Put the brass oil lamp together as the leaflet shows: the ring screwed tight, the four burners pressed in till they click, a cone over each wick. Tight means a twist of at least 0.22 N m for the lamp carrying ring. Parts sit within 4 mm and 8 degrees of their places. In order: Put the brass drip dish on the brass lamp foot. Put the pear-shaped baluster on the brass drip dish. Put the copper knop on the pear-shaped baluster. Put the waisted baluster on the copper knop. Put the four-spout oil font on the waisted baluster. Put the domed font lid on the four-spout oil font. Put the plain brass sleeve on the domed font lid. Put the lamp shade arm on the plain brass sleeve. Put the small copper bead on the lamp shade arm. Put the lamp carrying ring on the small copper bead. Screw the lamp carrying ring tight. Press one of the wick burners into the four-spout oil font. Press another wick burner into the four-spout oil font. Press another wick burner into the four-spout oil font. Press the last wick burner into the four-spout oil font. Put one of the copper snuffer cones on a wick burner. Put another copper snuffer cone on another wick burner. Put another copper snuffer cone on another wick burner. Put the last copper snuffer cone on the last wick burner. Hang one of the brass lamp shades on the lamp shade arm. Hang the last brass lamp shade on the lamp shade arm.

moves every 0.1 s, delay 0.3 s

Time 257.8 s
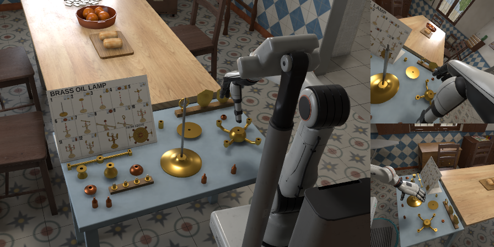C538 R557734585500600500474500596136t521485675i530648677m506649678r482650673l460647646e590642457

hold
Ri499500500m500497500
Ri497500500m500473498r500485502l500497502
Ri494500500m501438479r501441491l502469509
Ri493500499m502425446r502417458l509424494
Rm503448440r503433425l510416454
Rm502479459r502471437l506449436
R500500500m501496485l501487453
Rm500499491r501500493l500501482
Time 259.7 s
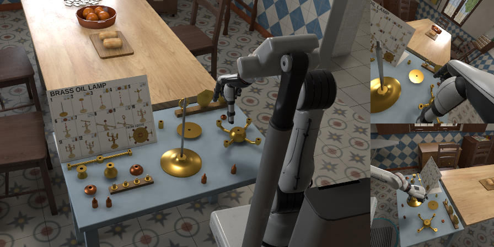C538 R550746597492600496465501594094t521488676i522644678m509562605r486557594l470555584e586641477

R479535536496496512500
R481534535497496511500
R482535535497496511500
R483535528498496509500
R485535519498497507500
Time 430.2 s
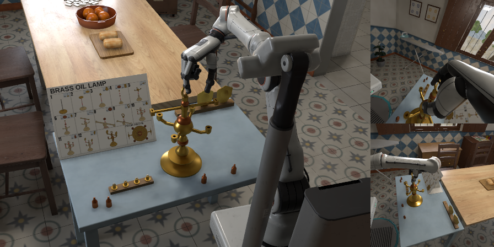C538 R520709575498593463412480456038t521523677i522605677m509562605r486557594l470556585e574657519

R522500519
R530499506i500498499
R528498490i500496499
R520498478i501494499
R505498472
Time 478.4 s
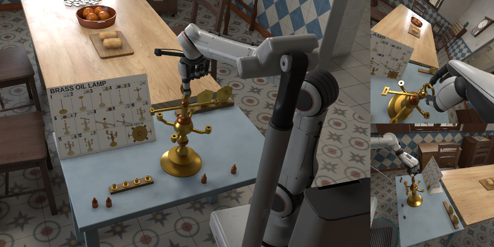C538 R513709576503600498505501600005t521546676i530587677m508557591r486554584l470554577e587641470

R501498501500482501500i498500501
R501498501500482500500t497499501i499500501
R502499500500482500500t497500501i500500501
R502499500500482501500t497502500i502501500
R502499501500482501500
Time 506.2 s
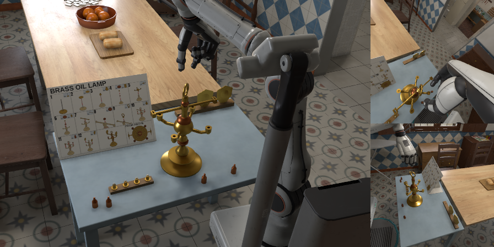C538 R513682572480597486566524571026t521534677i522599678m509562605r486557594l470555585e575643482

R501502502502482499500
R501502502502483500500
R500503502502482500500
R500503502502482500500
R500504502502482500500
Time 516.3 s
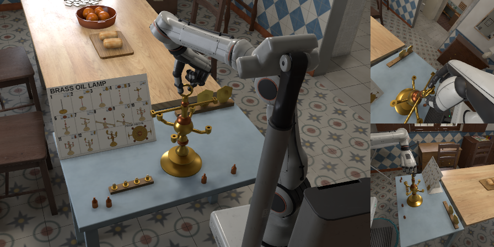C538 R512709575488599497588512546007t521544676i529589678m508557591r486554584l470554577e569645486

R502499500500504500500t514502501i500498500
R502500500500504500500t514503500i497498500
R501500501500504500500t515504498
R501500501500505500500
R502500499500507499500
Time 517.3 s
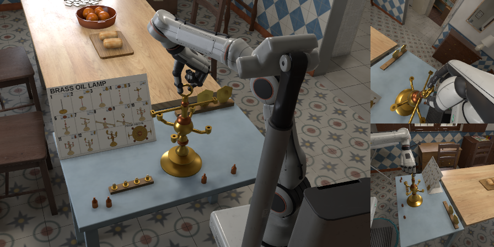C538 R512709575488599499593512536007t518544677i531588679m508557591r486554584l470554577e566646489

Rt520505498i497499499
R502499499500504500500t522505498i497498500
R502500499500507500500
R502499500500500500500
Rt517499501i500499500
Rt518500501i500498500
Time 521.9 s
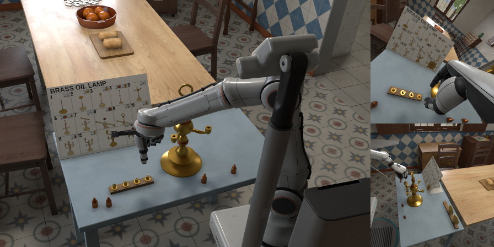C538 R474760538500600503486497599020t521537676i522596678m509561605r486557594l470555585e569643475

R497527503501498502500
R500517502
R501507501
R501502501
hold
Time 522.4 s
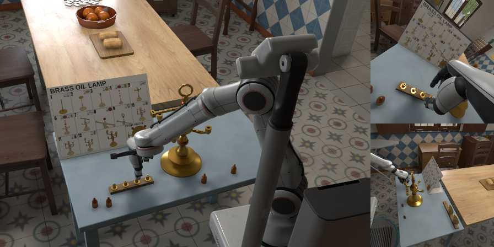C538 R468780539499600505475495597020t521537676i522596678m509561605r486557594l470555585e555648480

hold
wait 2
R501509503500499500500
R500520506500498500500
R500525507
R500524505501499500500
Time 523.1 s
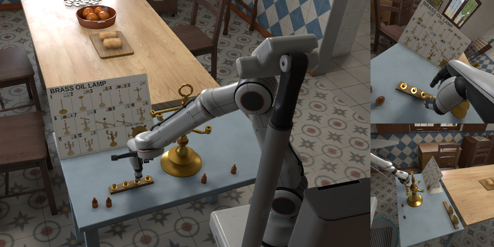C538 R468781540498600505476495597020t521537676i522596678m509561605r486557594l470555585e554649481

R500517503
R501510501
R501504500
hold
R501499500
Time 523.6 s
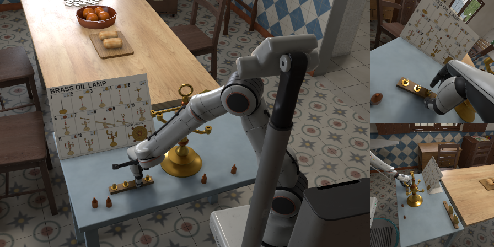C538 R467793543499600505473495596020t521537676i522596678m509561605r486557594l470555585e546653484

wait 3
Rt500504500i500495500
hold
Rt500504500i500495500
Rt500504500i500495500
Ri500495500
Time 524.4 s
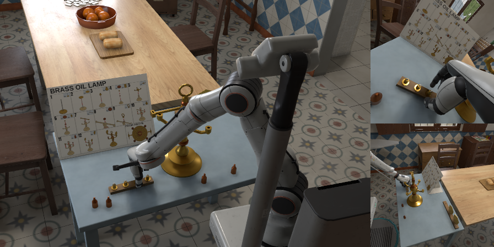C538 R467794543499600506473494596019t521538676i522595678m509561605r486557594l470555585e545653485

Rt500503500i500494500
Rt500504500i500494500
Ri501494500
Rt500504500i501494500
Rt500504500i501494500
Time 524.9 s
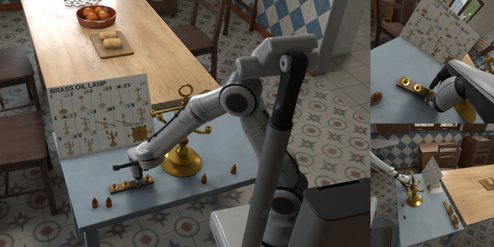C538 R467794543499600506473494596009t521544676i522587678m509562605r486557594l470555585e545653485

Rt500504500i500496500
Rt499500500i500497499
Rt500506498i501491497m500500499r500500499l500500499
Rt501513496i502485495m500500495r500500496l501500496
Rt502518494i503482493l501501496
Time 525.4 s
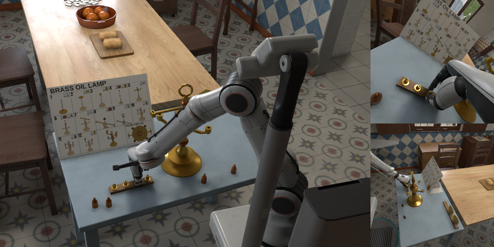C538 R467794543499600506473494596001t521549677i523580679m509562605r486557594l470555585e545653485

Rm500500495r500500496l501501496
R501495499i503482493m500500496r500500496l501501496
R501487499m500500496r500500496
R502477499m500500496r500501496l500501497
R504468497500501500500m500500496r500501496l500501497
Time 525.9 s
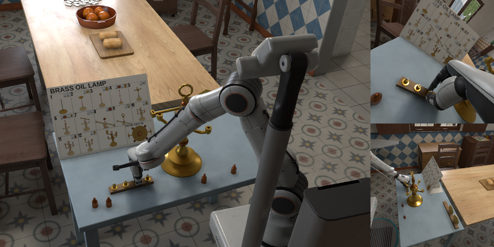C538 R467794543499600506473494596000t521550676i523578678m509562600r486557589l470556580e545653485

R508462493500503500500t502517495m500500496r500501496l500501497
R514457489500504500500m500500496r499501496l500501497
R519455487500506500500
R521455487499508499500m500501497r499502498l500501498
R521454490499509499500
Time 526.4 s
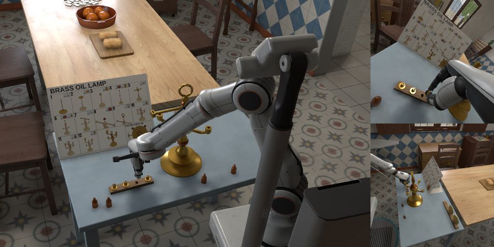C538 R469781541498600506476494597000t521550676i523578678m509562593r486558583l470558575e554648481

R521453493499509499500
R521453497499511499500
R521454500499512498500
R522454505500513498500
R524458511500513499500
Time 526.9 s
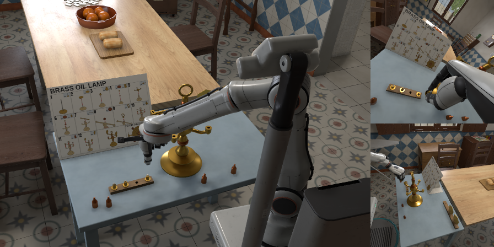C538 R480756535498600506490494599000t521550676i523578678m509563590r485560580l469559572e575642473

R526466520499513499500
R528476530499512498500
R525489534500510498500
R520500533501507499500
R514507523501504499500
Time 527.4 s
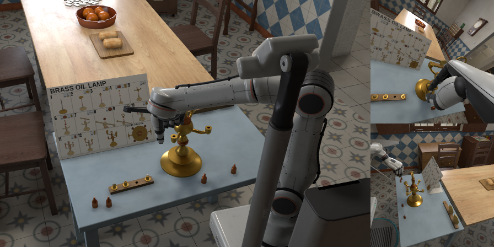C538 R493733538499600506514495599000t521550676i523578678m509563590r485560580l469559572e587641469

R508510512501502499500
R503508504
R501504501501501500500
hold
hold
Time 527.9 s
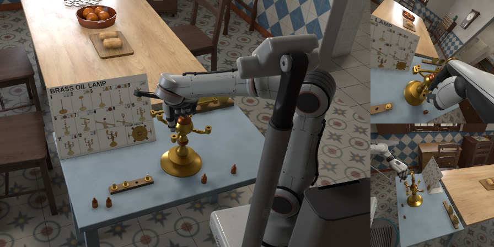C538 R502733551501600505524495597000t521550676i523578678m509563590r485560580l469559572e586641470

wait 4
R502500501
R502502501
R502503501
R502504502
R502504502
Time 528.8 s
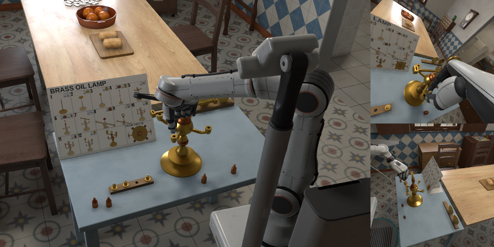C538 R502735552502600505525494597000t521550676i523578678m509563590r485560580l469559572e585641470

R502504501
R502503501
R502504501
R502504500
R501503499t503518495m500501499r500502499
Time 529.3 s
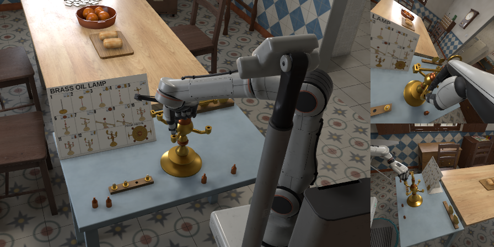C538 R503737553502600505525494597000t521550676i523578678m509563590r485560580l469559572e585641471

R501503499
R501503500
R501502500
hold
R501500500
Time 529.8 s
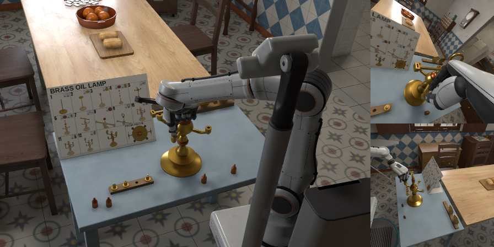C538 R503739553502600505525494597000t521550676i523578678m509564589r486561579l469559572e584641471

hold
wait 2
R501500500
R501502500
R502504500
R502505500
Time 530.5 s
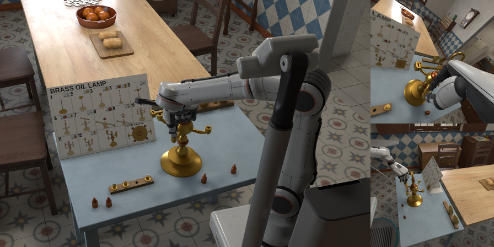C538 R503740553502600505525494597000t521550677i523578678m509564589r486561579l469559572e584641471

R501505500
R502506500
R502508500
R502510500
R501500500500500500500
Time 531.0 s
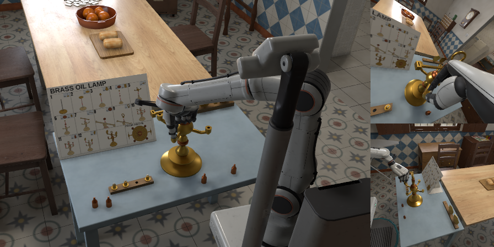C538 R503742553501600506525494597000t521550676i523578678m509564589r486561579l469559572e583641471

R501498500
hold
Ri503484494
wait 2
R502498500
R501497500
R501497500
hold
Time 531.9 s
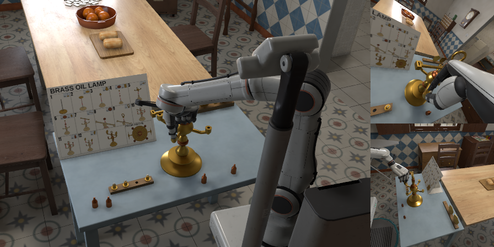C538 R503742553501600506525494597000t522550677i523578678m509564589r486561579l469559572e583641471

R501497500500500500500
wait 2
Rt502510497i501492497
Rt500501500i500499500
R501496500t500499500i500501500
R502494500t500499500i500501500
R502488499t500498500i500502500
R500480497t500498500i500503500
R495476491499500499500t500493500i499510500m500498506r500498505l501498505
R489478484499501498500t500489499i498515499m500499505l500498504
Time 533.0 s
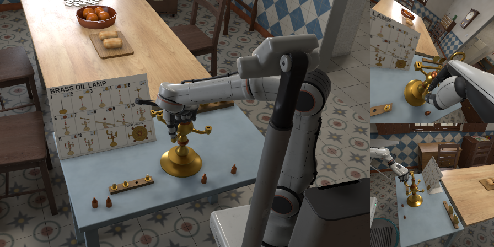C538 R503740553501600506525494597003t522548677i523580679m509564589r486561579l469559572e584641471

R480490475499502496500t500492500i498512500m500498510r500497509l501498508
R474504468498503494500t500496500m500500506r500499506l501499504
R473522471498501493500m499501506r500500505
R475536479497498493500m499500503r500500503l500500502
R478545489497497493500m500500503r500500503
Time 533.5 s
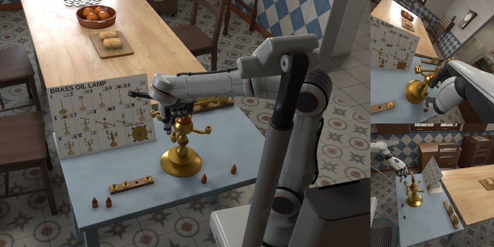C538 R498730546504600505527494596020t521538677i522594678m509563595r486559585l469557577e583641471

R480547497498498495500m500500503r500500503l500500502
R480547504498499497500m500500503r500499502l501500502
R480545510m500500503l501500502
R481544514r500499501l501500502
R483543514l500499502
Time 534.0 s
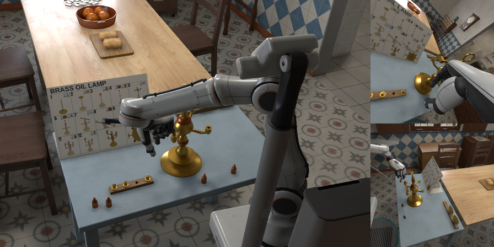C538 R484749537517599502525494597021t521537677i521596678m509562602r486558592l469556582e561645476

R489541511
R495536508500500501500
R500526504
R502515501
R502507500
